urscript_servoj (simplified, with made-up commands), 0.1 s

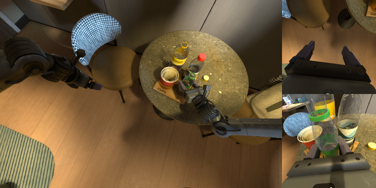R joints 56 69 -120 118 56 -33 -121, 488 -308 905, 94 10 -31, 11 -99 0, 56. L joints 91 46 -92 106 -71 -5 -75, 524 175 1001, 22 -21 -95, -70 -72 0, 91. Torso joints 434. Base. Camera 215 -9 1541, 36 -6 -93, -17 -99 0
right: servoj([0.9826, 1.1966, -2.1022, 2.0509, 0.9737, -0.5676, -2.1127])
right: rq_move(103)
left: servoj([1.5922, 0.8066, -1.6096, 1.8569, -1.2413, -0.0813, -1.3044])
left: rq_move(8)
set_torso([0.434])
set_base([0.000, 0.000, 0.0000])

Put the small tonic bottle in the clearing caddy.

right: servoj([0.9768, 1.1553, -2.1361, 1.9988, 1.0095, -0.5601, -2.0968])
right: rq_move(107)
left: servoj([1.5910, 0.8067, -1.6102, 1.8567, -1.2398, -0.0822, -1.3052])
set_base([0.000, 0.000, -0.0002])
